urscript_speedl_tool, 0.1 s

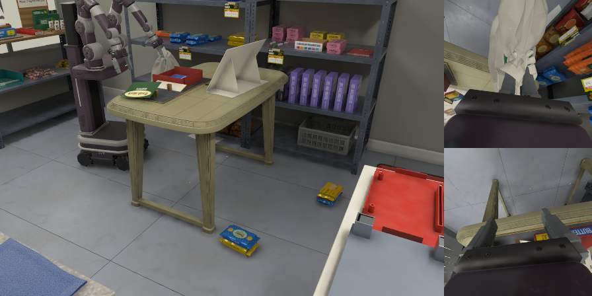R -612 569 2251, 28 95 -15, 49 0 87, 94. L -432 574 2704, 47 88 -5, 11 0 99, 15. Base. Camera 1370, 0 45 90, 100 -1 0

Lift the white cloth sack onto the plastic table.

speedl(in_tool([-0.021, -0.001, -0.073, 0.00, 0.00, 0.00]), a=5) # right
rq_move(0) # right
speedl(in_tool([-0.034, -0.004, -0.072, 0.00, 0.00, 0.00]), a=5) # left
rq_move(231) # left
set_base([0.000, 0.000, 0.00])
